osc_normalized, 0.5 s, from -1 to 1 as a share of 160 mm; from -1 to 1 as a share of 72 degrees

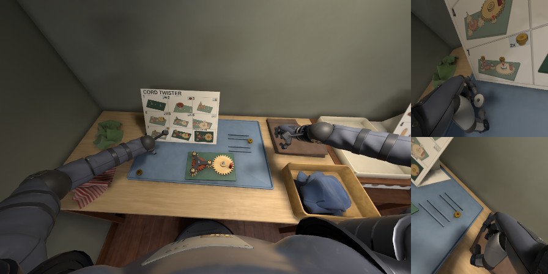R 469 -409 144, 0 0 -100, 100 0 0, 18, tips 17 24 106, 17 70 108, 6 43 74, -10 40 66, -21 39 60. L 596 258 2, 2 1 -100, -82 -57 -2, 24, tips 16 -20 106, 17 -73 108, 6 -44 74, -10 -40 66, -21 -39 60. Camera 124 -9 692, 60 -7 -79, -12 -99 0

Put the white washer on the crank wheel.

[0.000, 0.000, 0.000, 0.000, 0.000, 0.000, 0.62, 0.000, 0.000, 0.000, 0.000, 0.000, 0.000, 0.000, 0.000, 0.000, 0.000, 0.000, 0.000, 0.000, 0.000, 0.000, 0.000, 0.000, 0.000, 0.000, 0.000, 0.000, 0.72, -0.001, -0.014, -0.001, -0.001, 0.034, 0.000, 0.000, 0.000, 0.000, 0.000, 0.000, 0.000, 0.000, 0.000, 0.000]
